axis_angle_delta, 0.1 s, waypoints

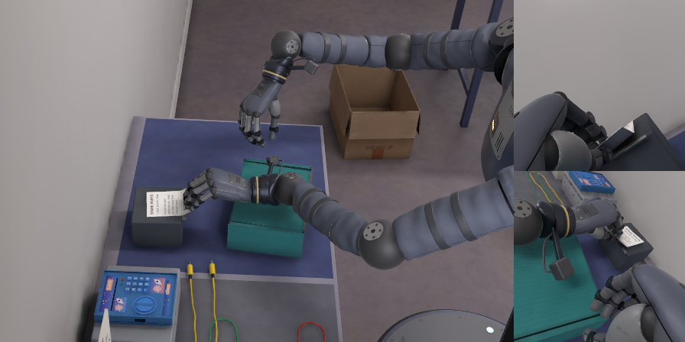R 597 -167 138, -19 17 -97, 66 75 0, 20, tips 15 30 124, 21 65 125, 4 65 125, -12 65 122, -28 67 110. L 742 23 93, 76 11 -64, -64 -10 -76, 0, tips 15 -41 125, 21 -55 126, 4 -53 126, -13 -51 122, -28 -51 110. Base. Camera 519 1294 1249, 5 -77 -64, -99 -11 5

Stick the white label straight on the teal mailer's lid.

right position: 0.1 -0.1 0.0; gripper: 2.0; thumb: 0.0 -0.1 0.0; index: 0.0 0.0 0.0; middle: 0.0 0.0 0.0; ring: 0.0 0.0 0.0; little: 0.0 0.0 0.0
left position: -0.2 0.0 0.6; thumb: 0.1 -1.6 -0.6; index: 0.0 0.7 -0.3; middle: 0.0 0.4 -0.2; ring: 0.0 0.1 -0.1; little: 0.0 0.0 0.0
base: 0.0 0.0 0.0
